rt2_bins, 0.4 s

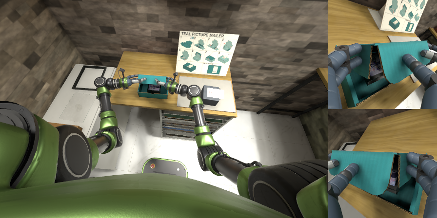R 641 84 163, 69 59 -41, 45 -80 -40, 75, tips 0 -47 145, 12 45 146, -12 46 147. L 638 234 163, 68 -64 -36, -47 -76 46, 65, tips 0 41 146, 12 -40 146, -12 -41 146. Base. Camera 96 9 815, 45 6 -89, 13 -99 0

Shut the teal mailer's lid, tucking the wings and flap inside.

0 114 126 108 117 101 140 109 128 129 128 128 128 128 128 127 128 114 129 109 143 101 113 126 128 128 128 128 128 128 128 128 128 128 128 128
